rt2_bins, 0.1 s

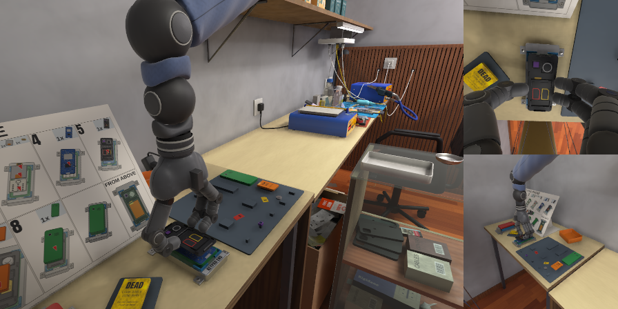R 568 186 822, 1 -2 -100, 22 -98 2, 41, tips 0 -32 159, 15 32 160, -15 32 160. Camera 208 387 1150, 69 -62 -37, -67 -74 -2

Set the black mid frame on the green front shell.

0 128 128 127 128 128 128 211 128 128 128 128 128 128 128 128 128
